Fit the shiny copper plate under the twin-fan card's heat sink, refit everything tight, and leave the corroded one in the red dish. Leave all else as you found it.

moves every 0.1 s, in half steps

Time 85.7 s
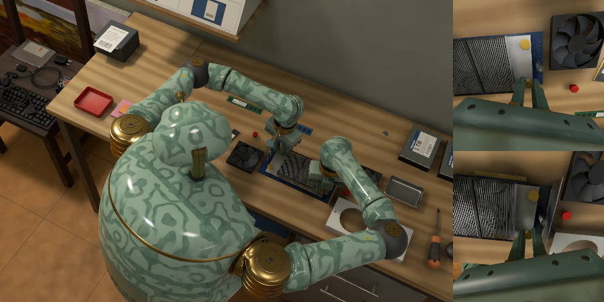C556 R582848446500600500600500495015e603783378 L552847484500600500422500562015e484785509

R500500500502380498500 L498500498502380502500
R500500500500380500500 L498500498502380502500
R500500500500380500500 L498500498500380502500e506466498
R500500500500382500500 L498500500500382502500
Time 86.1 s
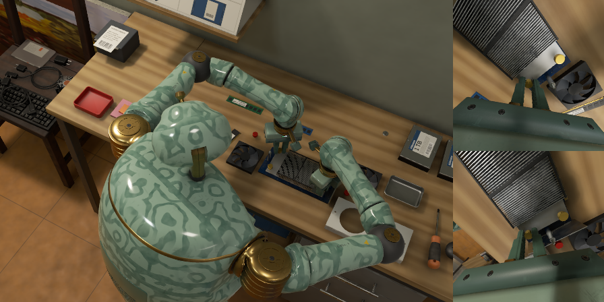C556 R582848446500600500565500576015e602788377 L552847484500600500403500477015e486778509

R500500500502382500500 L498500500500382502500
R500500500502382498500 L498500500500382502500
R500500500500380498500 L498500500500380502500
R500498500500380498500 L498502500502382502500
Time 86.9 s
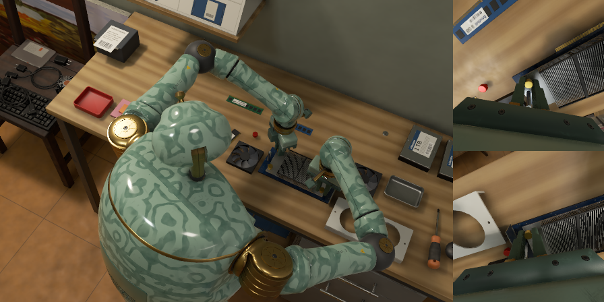C556 R582848446500600500412500547015e599799376 L552847484500600500544499410015e489766507

R500500498500380500500 L498502502502380502500
R500500498500382500500 L498502502502382502500
R500500498500382498500 L498502502502382502500
R500500498500390498500 L496502504502388502500
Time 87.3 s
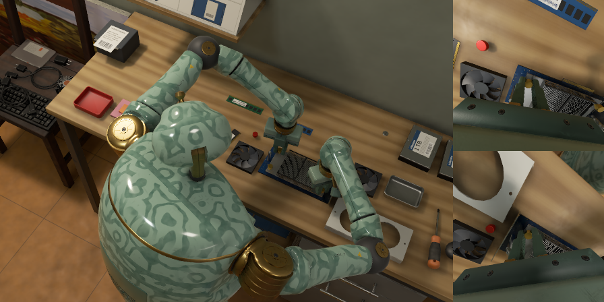C556 R582848446500600501408500461015e598804376 L552847484500600499597499478015e491759504

R500500498498432500500 L496502504502432502500
R502500498498474500500 L496502504502476502500
hold
hold
R500500500500500500500 L500500500500500500500
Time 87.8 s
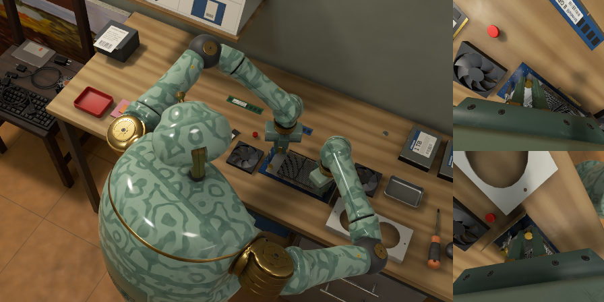C556 R582848446499600500418500443015e597805376 L552847484500600499600500498015e492756503

hold
hold
hold
R500500500500500500500 L500500500500500500500
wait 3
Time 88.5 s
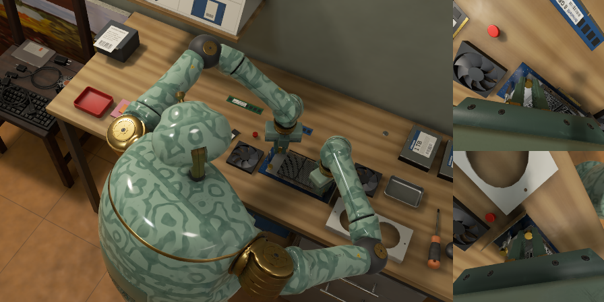C556 R582848446499600500418500442015e597805376 L552847484500600499600500499015e492756503

R500500500500510500510 L498500500500510500510
R500500500500552500500 L498500502502552500500
R500498498500596500500 L498502502502596500500
R498498498500614500500 L498500500500614500500
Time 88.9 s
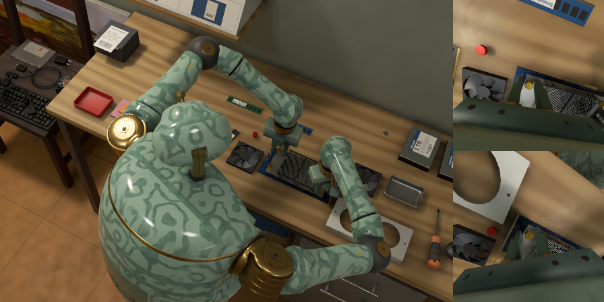C556 R582848446500600500401500488025e598802376 L552847484500600500588500452025e491760504

R498498500500618500500 L498498498498616500500
R500498500500618500500 L500498500498618500500
R500498500500620502500 L500500500500620498500e492528510
R498498498500620502500 L500500500500618498500
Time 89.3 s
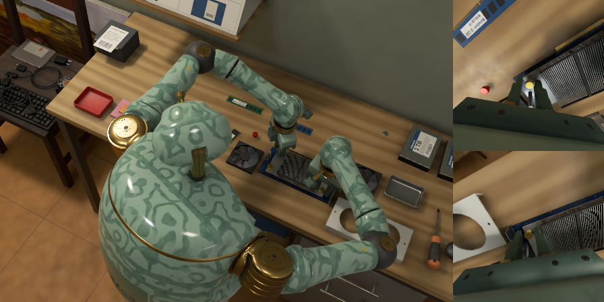C556 R582848446500600500428500570025e600797376 L552847484500600500517500402025e488767507

R498498498500620500500e504484500 L500498498500620500500
R498498500500618500500 L500498498500618500500
R498500500500618500500 L500500498498618500500
R500500500500618500500 L498500498498620498500
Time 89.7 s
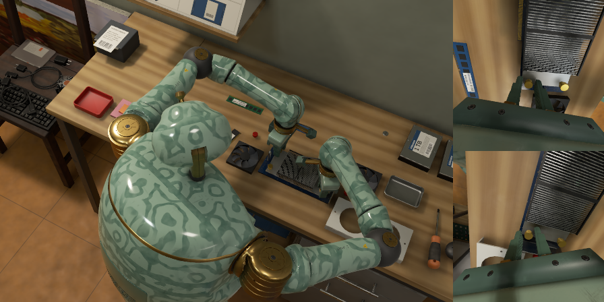C556 R582848446500600500510500600025e601792376 L552847484500600500434500425025e487774508

R500500500500618500500 L500500500500620498500
R498498500500618500500 L500498500500618498500
R498498500502620502500 L500498500500618500500
R498498500502618502500 L498500498500618500500
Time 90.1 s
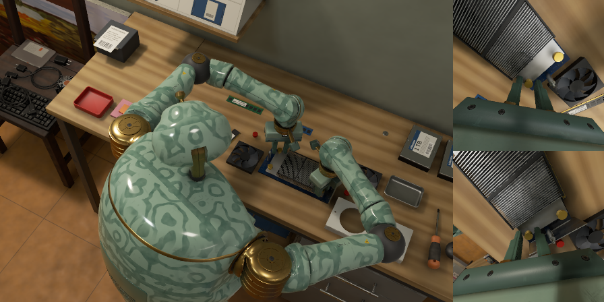C556 R582848446500600501584500555025e602787377 L552847485500600500400500504025e485780509

R500498498500618500500 L500500498500618498500e496520500
R500498498500620500500 L500498500500620498500
R500498500500620502500 L498498500500620498500
R500500498500620502500 L500498498500620498500
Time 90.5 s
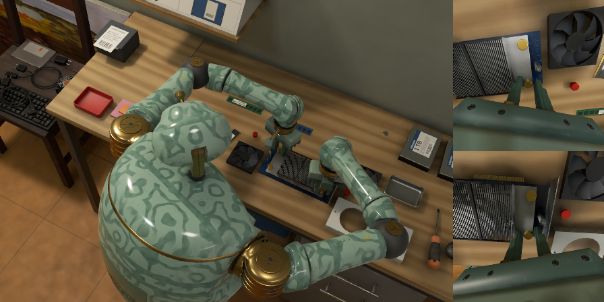C556 R582848446500600500595500469025e603782378 L552847484500600500441500581025e484785509

R498498500500620502500 L500500498500620500500
R498498500500618500500 L500500498500618500500
R498498500500618500500 L500498498500618498500
R498498500500618502500 L500498500500618498500
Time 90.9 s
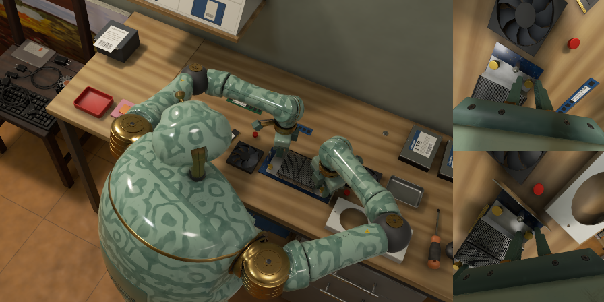C556 R582848447500600500534500406025e603776379 L552847484500600500527500596025e484791508

R498498498500610502500 L498500500500610500500
R500500498500568500500 L500500498500568500500
R500500500500526500500 L500498500500526500500
R500498500
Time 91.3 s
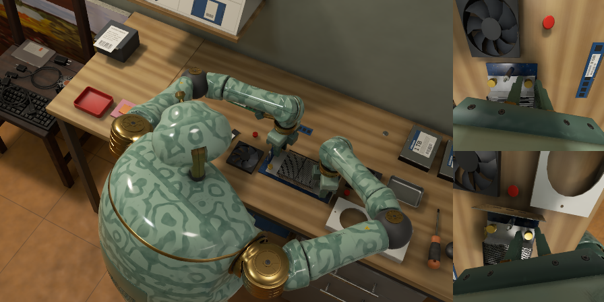C556 R582848446500600500493500400025e603773380 L552847484500600500564500577025e484794507

hold
hold
hold
R498498500500450500486 L498500498500450500486
R498498500500400500500 L498500498500400500500
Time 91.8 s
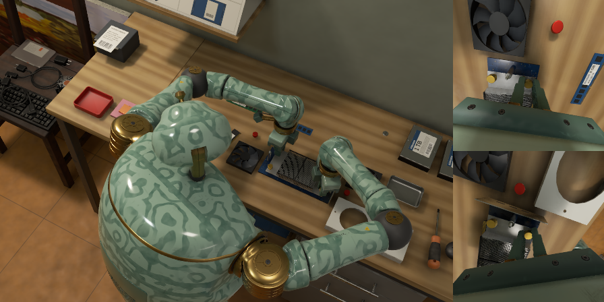C556 R582848446500600500518500402015e603774379 L552847484500600500542500591015e484793507

R500500498500382498500 L500498500500382500500
R500500498500382498500 L500498500500382500500
R500500500500380500500 L500498500500380502500
R500500500500380500500 L498498500500380502500
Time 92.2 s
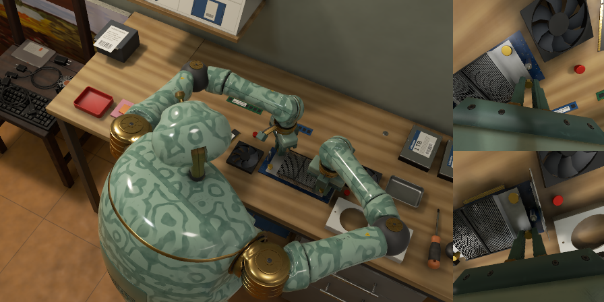C556 R582848446500600500588500453015e603779378 L552847484500600500456500590015e484788508

R500500500500382500500 L498498500502382500500
R500500500500380500500 L498498500502382502500
R500500500500380500500 L498498500500380502500
R500500500500380498500e498532494 L498498500500380502500
